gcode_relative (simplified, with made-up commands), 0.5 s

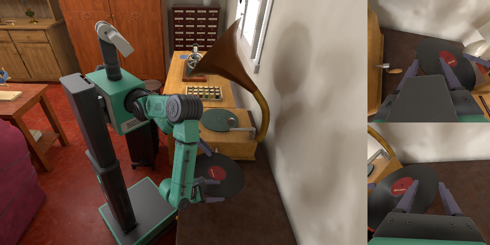R 152 -547 929, 82 -31 -49, -50 -80 -33, 55. L 280 -381 932, 20 -85 -49, -75 -45 49, 55. Camera -271 -815 1657, 52 59 -62, 75 -67 0

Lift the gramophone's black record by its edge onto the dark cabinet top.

T1 G91 G1 X-0.4 Y-0.6 Z-29.1 A0.0 B0.0 C0.0 S54.0
T2 G91 G1 X0.0 Y-0.3 Z-29.7 A0.0 B0.0 C0.0 S54.0
